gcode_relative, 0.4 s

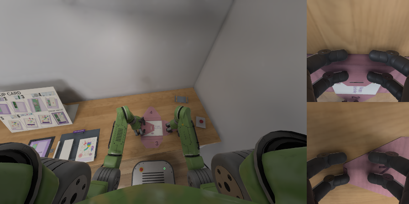R 367 -170 2, 0 2 -100, 0 100 2, 29, tips 18 -22 131, 18 22 130, -18 22 131, -18 -21 130. L 386 65 6, 0 -35 -94, 100 0 0, 28, tips 19 22 131, 18 -22 131, -18 -22 130, -18 22 130. Base. Head -2 55. Camera 103 -3 750, 57 -2 -82, -4 -100 0

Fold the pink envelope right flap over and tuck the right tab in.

T1 G91 G1 X13.4 Y-14.2 Z4.1 A5.7 B0.2 C0.1 S28.6
T1 M100 (ring) 0.0 -0.1 0.3
T2 G91 G1 X0.0 Y0.0 Z0.0 A0.0 B0.0 C0.0 S32.2
T2 M100 (index) 0.0 -1.1 -1.0
